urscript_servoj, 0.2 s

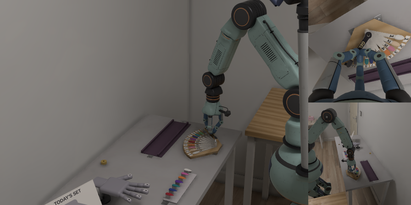R joints 18 29 121 7 23 -62, 378 -129 851, 0 1 -100, 79 61 0, 0, tips 0 -9 147, 6 4 146, -6 5 146. Torso joints 282. Base. Camera -230 1511 1753, 44 -80 -40, -88 -47 -3
servoj([0.3155, 0.5148, 2.1049, 0.1175, 0.4041, -1.0763])
rq_move(255)
set_thumb([0.000, -0.009, 0.147])
set_index([0.006, 0.004, 0.146])
set_middle([-0.006, 0.005, 0.146])
set_torso([0.282])
set_base([0.000, 0.000, 0.0000])

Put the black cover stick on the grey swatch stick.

servoj([0.3128, 0.5176, 2.1038, 0.1168, 0.4026, -1.0733])
set_thumb([0.000, -0.002, 0.144])
set_index([-0.001, -0.001, 0.142])
set_middle([0.000, 0.000, 0.142])
